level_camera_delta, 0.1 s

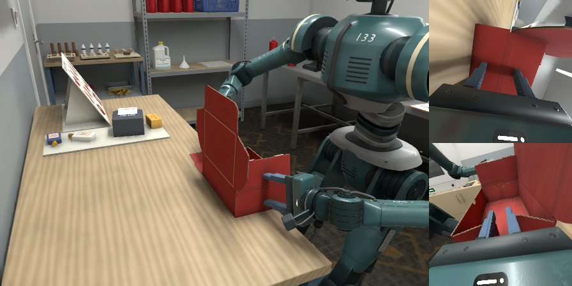R 53 452 922, 39 12 -91, -92 -2 -40, 23. L 140 439 718, -60 23 77, -9 -97 22, 58. Base. Camera 517, 0 40 92, 100 -1 0

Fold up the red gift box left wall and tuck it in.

R499517504503501502501 L490494503498504499507 B500500500
